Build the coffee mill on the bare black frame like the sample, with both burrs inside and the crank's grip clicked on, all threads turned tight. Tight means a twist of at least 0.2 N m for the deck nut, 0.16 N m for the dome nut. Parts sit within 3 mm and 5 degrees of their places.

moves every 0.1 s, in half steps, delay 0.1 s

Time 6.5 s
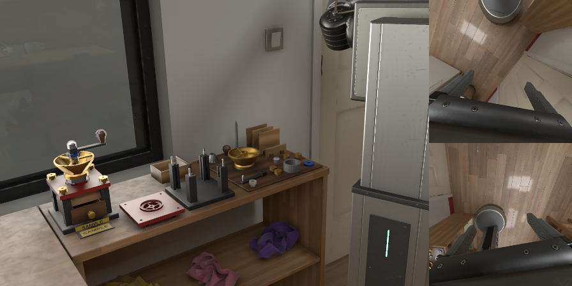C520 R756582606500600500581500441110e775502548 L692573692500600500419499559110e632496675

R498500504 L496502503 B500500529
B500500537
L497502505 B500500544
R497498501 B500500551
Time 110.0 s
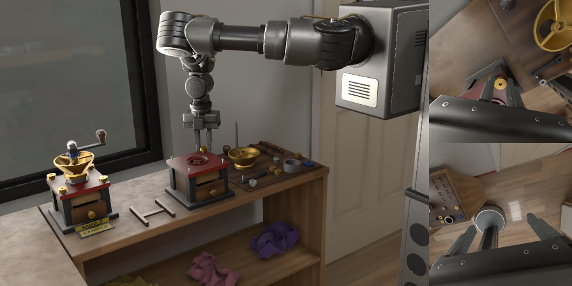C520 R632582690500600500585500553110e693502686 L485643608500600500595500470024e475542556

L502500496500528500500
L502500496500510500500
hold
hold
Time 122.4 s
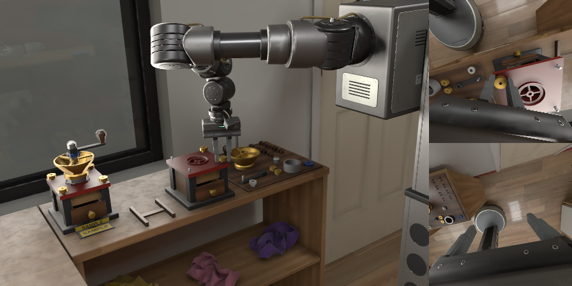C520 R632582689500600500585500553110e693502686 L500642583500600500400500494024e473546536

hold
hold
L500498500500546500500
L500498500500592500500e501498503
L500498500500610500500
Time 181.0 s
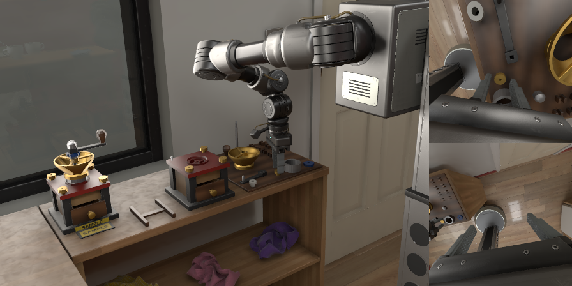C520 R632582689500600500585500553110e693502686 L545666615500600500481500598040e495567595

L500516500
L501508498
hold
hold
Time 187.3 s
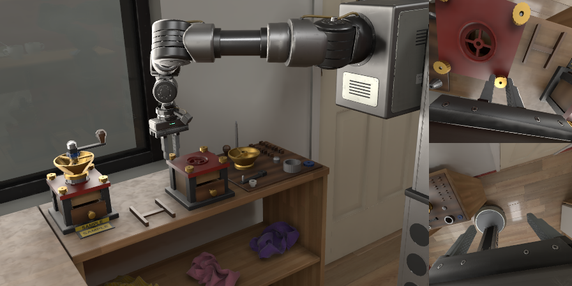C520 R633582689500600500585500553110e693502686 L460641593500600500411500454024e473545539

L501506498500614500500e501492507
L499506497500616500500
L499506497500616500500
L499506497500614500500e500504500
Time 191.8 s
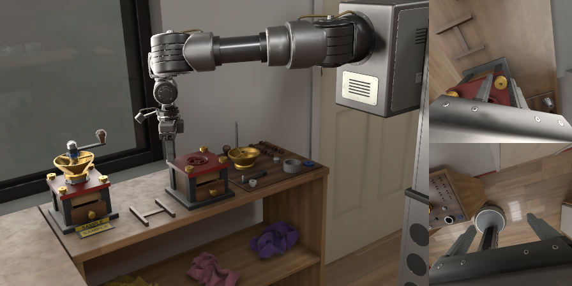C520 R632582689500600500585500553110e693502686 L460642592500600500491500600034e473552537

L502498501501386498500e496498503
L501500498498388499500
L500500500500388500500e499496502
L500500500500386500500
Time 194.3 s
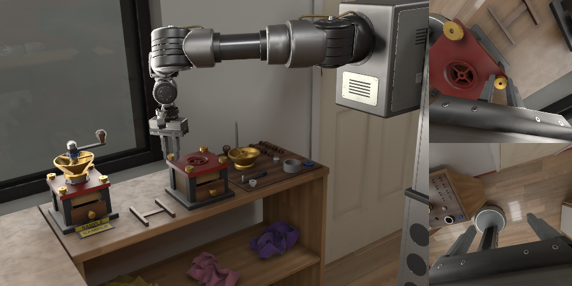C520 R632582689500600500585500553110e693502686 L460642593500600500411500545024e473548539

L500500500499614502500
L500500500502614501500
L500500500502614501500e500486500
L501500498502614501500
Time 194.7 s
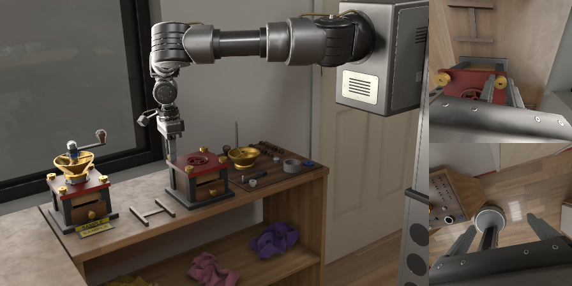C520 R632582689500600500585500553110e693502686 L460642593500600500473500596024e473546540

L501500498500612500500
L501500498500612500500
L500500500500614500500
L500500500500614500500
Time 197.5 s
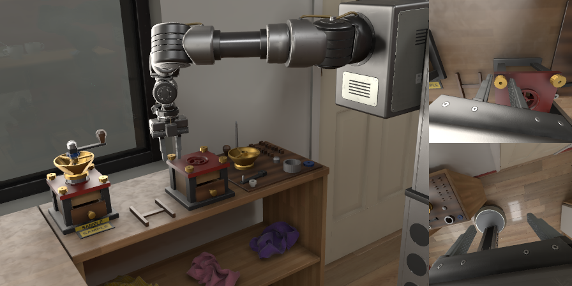C520 R632582689500600500585500553110e693502686 L460642593500600500592500540034e473547539

L500500500500386500500e501504498
L500500500500386500500
L500500500500388500500
L500500500500388500500
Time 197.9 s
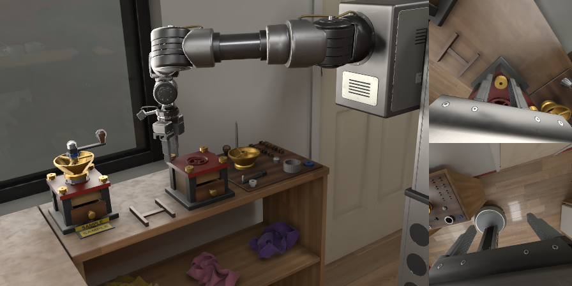C520 R632582689500600500585500553110e693502686 L460642593500600500532500595034e473549538

L500500500500388500500
L500500500501386498500
L501500498501386498500e498500499
L500498500500386500500e497490505
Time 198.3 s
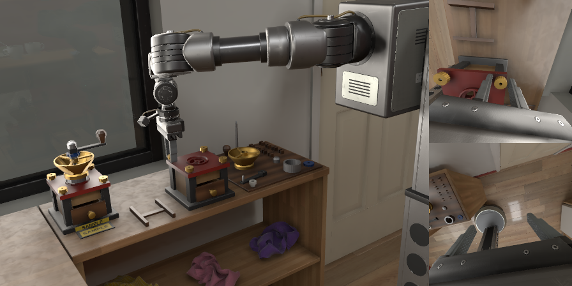C520 R632582689500600500585500553110e693502686 L460642592500600500452500588034e473552537

L502498501500388500500
L502500501500386500500
L500500500499386497500e501496503
L498500499501394498500
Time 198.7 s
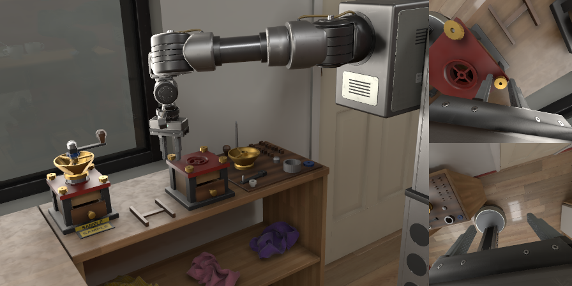C520 R632582689500600500585500553110e693502686 L460642593499600500403499523034e473552537

L500500500500432500500
hold
hold
L500498500500500500466
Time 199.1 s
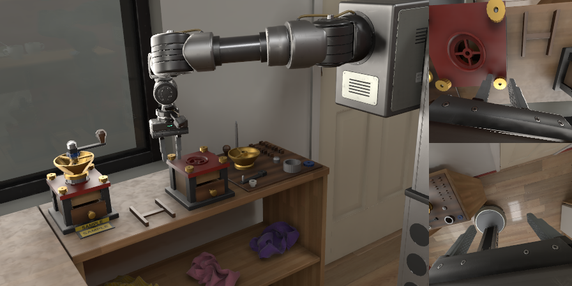C520 R632582689500600500585500553110e693502686 L460642592500600500404500473034e473551538

hold
hold
hold
hold
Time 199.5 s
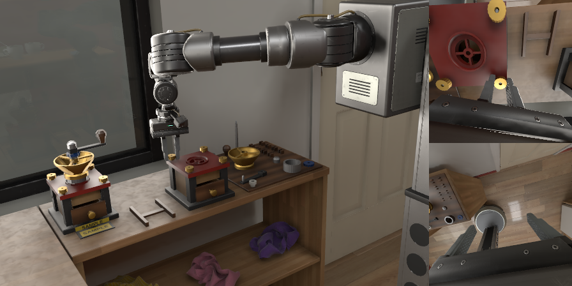C520 R632582689500600500585500553110e693502686 L460642593500600500404500472024e473551538

hold
L500500500500546500500
L500500500500594500500e501488503
L500500500500612500500
L500500500500612500500
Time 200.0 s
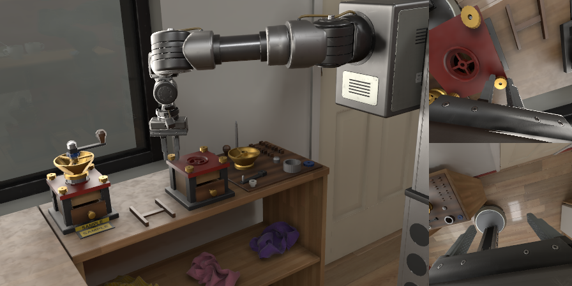C520 R632582689500600500585500553110e693502686 L460642593500600500401500516024e473550538

L500500500500612500500e498488504
L500500500500614500500
L500500500500614500500
L500500500500614500500
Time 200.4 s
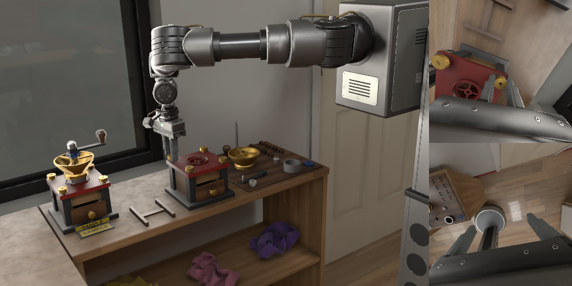C520 R632582689500600500585500553110e693502686 L460642593500600500444500583024e473548539

L500500500502614501500e501482503
L501500498502614501500
L501500498500614500500
L501500498500614500500
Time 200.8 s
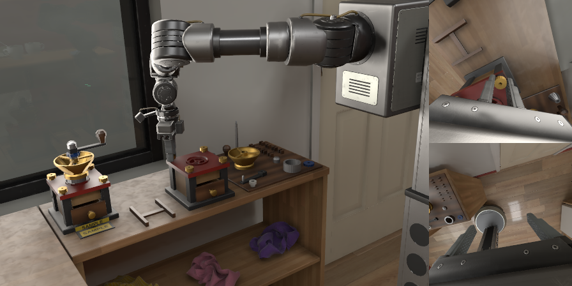C520 R632582690500600500585500553110e693502686 L460642593500600500525500597024e473545540

L501500498500614500500
L501500498500614500500
L501500498500612500500
L501500498500614500500e500500500
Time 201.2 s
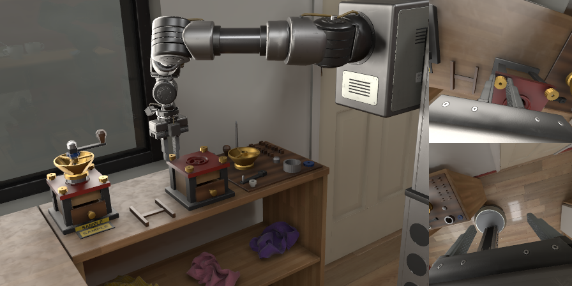C520 R632582690500600500585500553110e693502686 L460642593500600500589500546024e473543541

L501500498500612500500e497506492
L499500497502614501500
L499500497500612500500
L499500497500612500500e500502500
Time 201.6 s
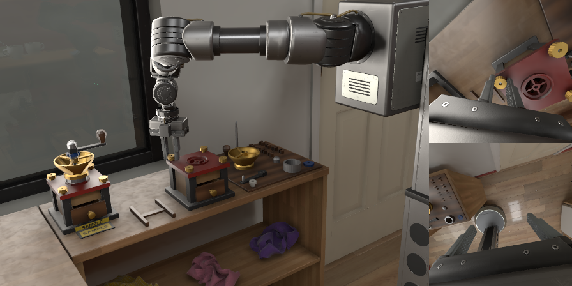C520 R632582690500600500585500553110e693501686 L460642593500600500594500465024e473544540

L499500497500612500500
L499500497500606500510
L499500497500568500500
hold
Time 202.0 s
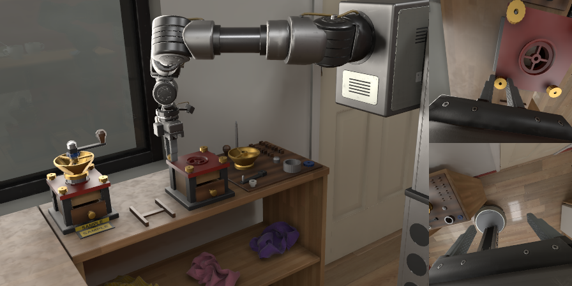C520 R632582690500600500585500553110e693502686 L460642592500600500543500410032e473543541

hold
hold
hold
L499500502500454500500
L500500500500410500500
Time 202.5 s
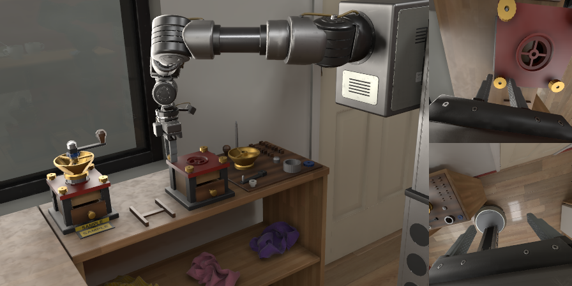C520 R632582689500600500585500553110e693502686 L460642592500600500539500408034e473543541

L500500500500390500500
L500500500500388500500
L498500499500386500500
L501500498500388500500
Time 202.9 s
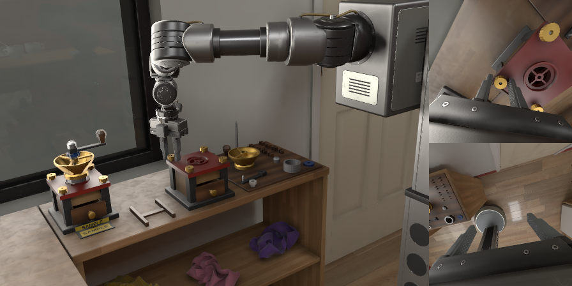C520 R632582689500600500585500553110e693502686 L460642593500600500591500458034e473546540

Re501500498 L501500498500388500500e501506498
L500500500500388500500
L499498502500388500500
L500498500498390499500
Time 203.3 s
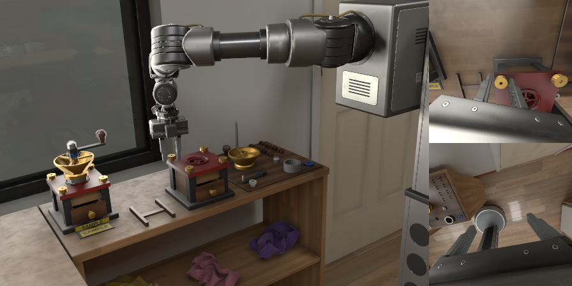C520 R632582689500600500585500553110e693502686 L460642592500600500592500539034e473548539

L502500501498390499500
L502500501500388500500
L500500500500388500500e502502496
L499500497500386500500
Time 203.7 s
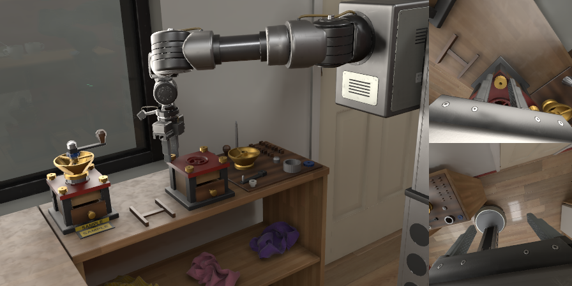C520 R632582689500600500585500553110e693502686 L460642593500600500535500594034e473551538

L500500500500388500500
L501502498500388500500
L500500500500388500500
L500500500500388500500e499500502
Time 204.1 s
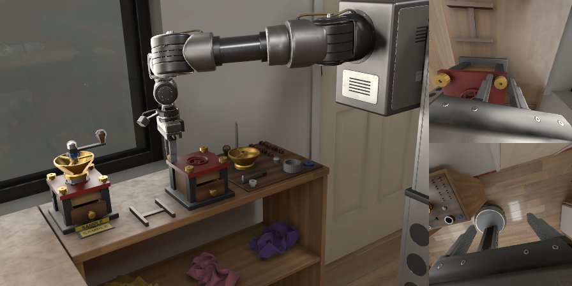C520 R632582689500600500585500553110e693501686 L460642593500600500454500589034e473552537

L500498500500386500500
L500498500500388500500e500496500
L501500498501390498500
L500500500501388498500e499496502
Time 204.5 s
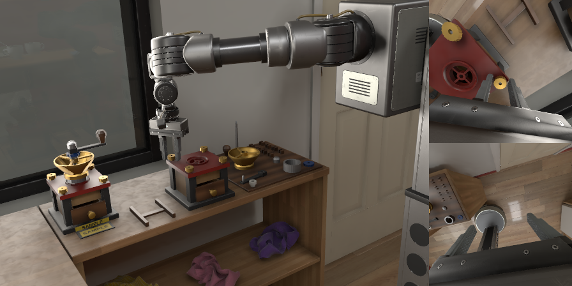C520 R632582689500600500585500553110e693502686 L460642592499600500404500527034e473552537

L500500500500386500500
L500500500500388500500
L501500498500388500500e497504501
L500498500501394498500
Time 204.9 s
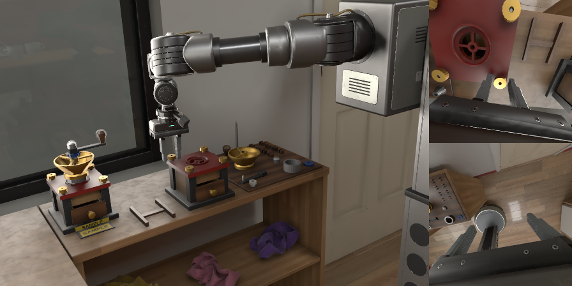C520 R632582689500600500585500553110e693501686 L460642593500600500415500447034e473553537

L502498501501434498500
hold
hold
L500500500500500500466
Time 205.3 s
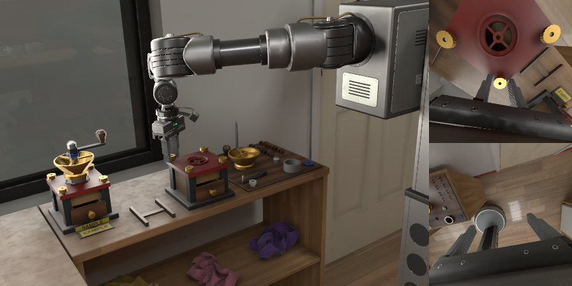C520 R632582689500600500585500553110e693502686 L460642592500600500451500413034e473553537

hold
hold
hold
hold
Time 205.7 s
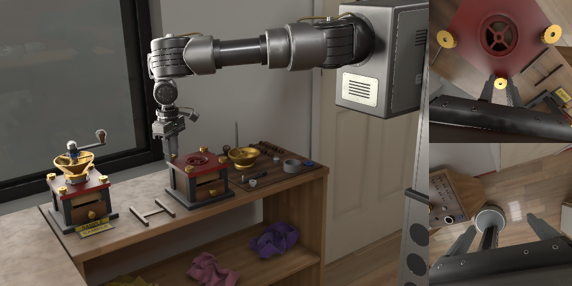C520 R632582690500600500585500553110e693502686 L460642593500600500451500413024e473553537

hold
L498500499500546500500
L498500499499592502500
L498500499499612502500
L498500499500614500500e500486504
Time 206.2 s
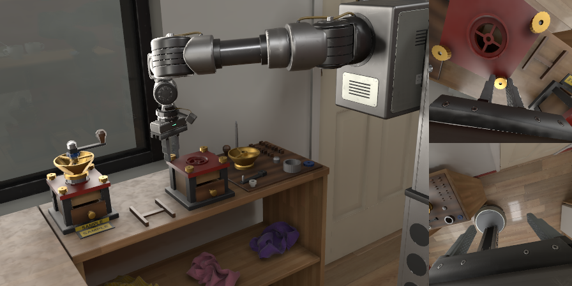C520 R632582689500600500585500553110e693502686 L460642593500600500426500433024e473553537

L498500499500612500500
L498500499499612502500
L498500499499612502500
L498500499500614500500e500486504
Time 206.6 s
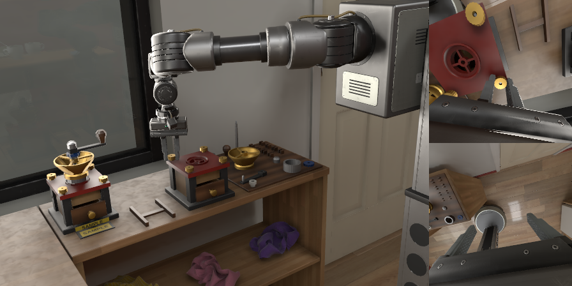C520 R632582689500600500585500553110e693502686 L460642593500600500400500509024e473551538

L498500499502614501500
L500500500502612501500
L500500500501612503500
L500500500501614503500
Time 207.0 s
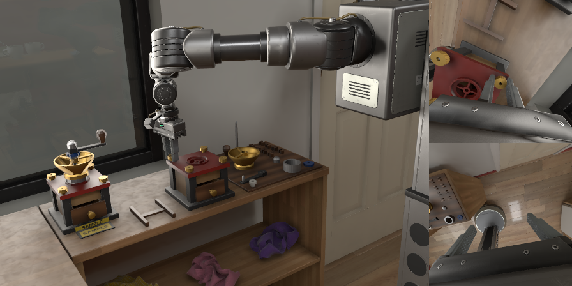C520 R632582690500600500585500553110e693502685 L460642593501600500439500580024e473549538

L500500500501614503500e499484502
L500500500500614500500
L501500498500612500500
L501500498500612500500
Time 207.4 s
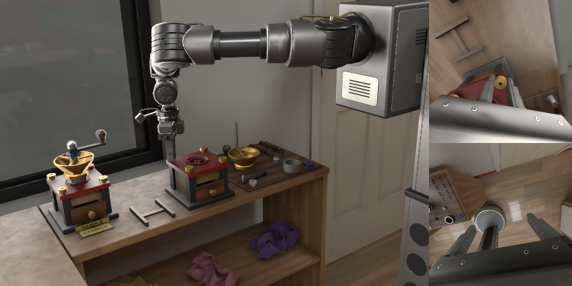C520 R632582689500600500585500553110e693502686 L460642593500600500519500598024e473546540

L501500498500612500500
L501500498500614500500e501482507
L501500498500614500500e499490502
L501500498500608500500
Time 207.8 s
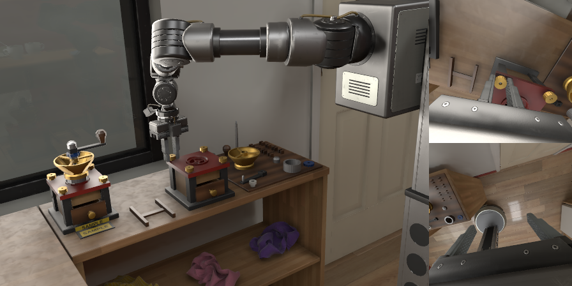C520 R632582689500600500585500553110e693502686 L460642593500600500585500553024e473544541

L500500500500586500500
L500500500500558500500
L500500500500530500500
L498500499500512500500
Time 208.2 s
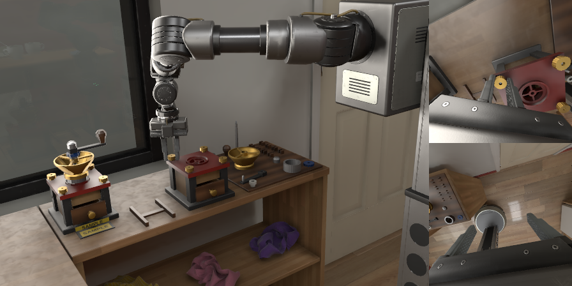C520 R632582689500600500585500553110e693501686 L460642593500600500600500493024e473543541

hold
hold
L500500500500502500510
hold
hold
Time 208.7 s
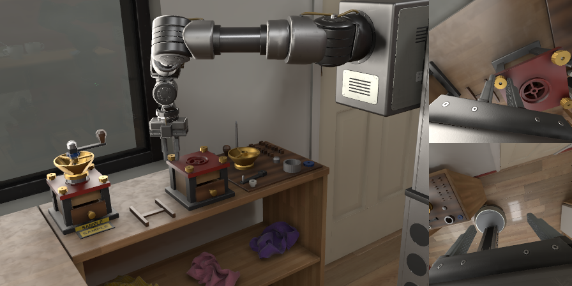C520 R632582689500600500585500553110e693501686 L460642593500600500599500489024e473543541

hold
L500496500
L500484500
L504468502500498500496
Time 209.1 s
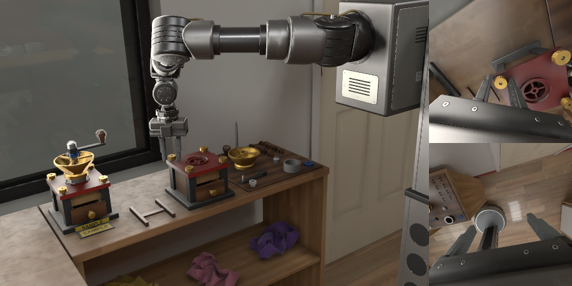C520 R632582689500600500585500553110e693501686 L460642593500600500599500488034e473543541

L516452522502486501500
L531446544500474500500
L546460567500464500500
L556484582498456499500
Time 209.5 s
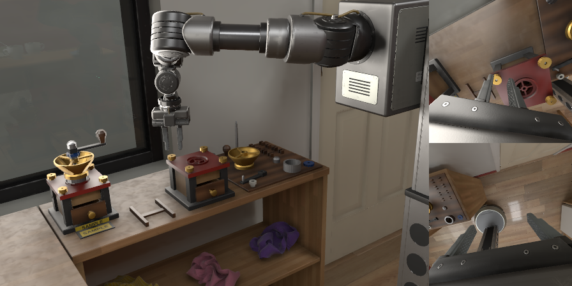C520 R632582689500600500585500553110e693501686 L463633597500600500600500498030e473539542

L559498590498452499500
L559500590500452500500
L558498587500452500500
L559496585500452500500
